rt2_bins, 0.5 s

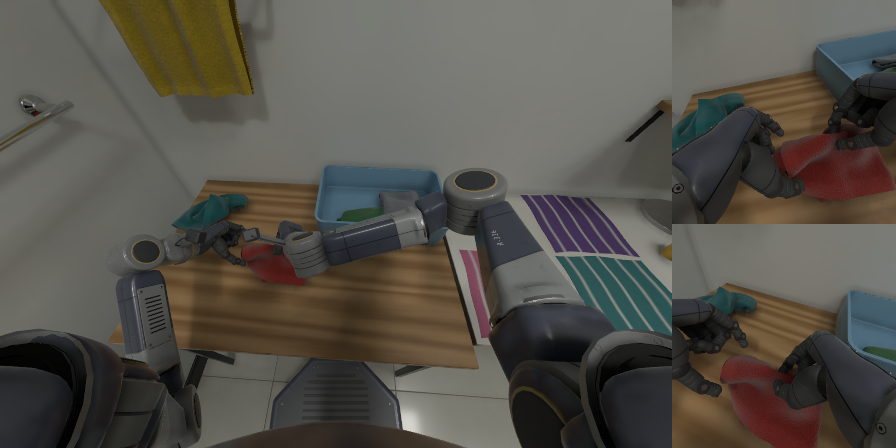R 432 164 91, 2 50 -87, 100 -2 1, 1, tips 15 37 123, 16 60 124, 7 45 62, -10 43 56, -22 42 51. L 432 251 89, 3 -50 -87, -100 -4 -2, 47, tips 15 -5 125, 15 -89 126, 6 -44 74, -10 -40 66, -22 -39 59. Base. Head 0 52. Camera 108 1 615, 61 0 -79, 0 -100 0

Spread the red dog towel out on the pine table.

0 128 128 126 128 128 128 255 128 128 128 128 128 128 128 128 128 128 128 128 128 128 128 128 122 110 128 128 128 130 128 128 128 128 128 128 128 128 128 128 128 128 128 128 128 128 128 128 128 128
